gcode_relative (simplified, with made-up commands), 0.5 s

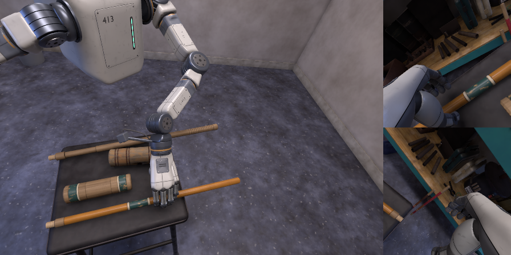R 281 -502 822, -15 5 -99, 89 -44 -16, 71, tips 15 4 124, 20 90 126, 4 90 125, -12 90 122, -27 91 109. L 471 -179 647, 6 -9 -99, -81 58 -10, 45, tips 15 -17 125, 21 -77 125, 4 -77 125, -13 -77 121, -27 -80 109. Camera 671 -355 1245, -38 56 -73, 75 66 12

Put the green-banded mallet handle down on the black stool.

T1 G91 G1 X0.0 Y0.0 Z0.0 A0.0 B0.0 C0.0 S71.8
T2 G91 G1 X-12.2 Y76.1 Z65.8 A0.3 B-0.4 C6.4 S45.6
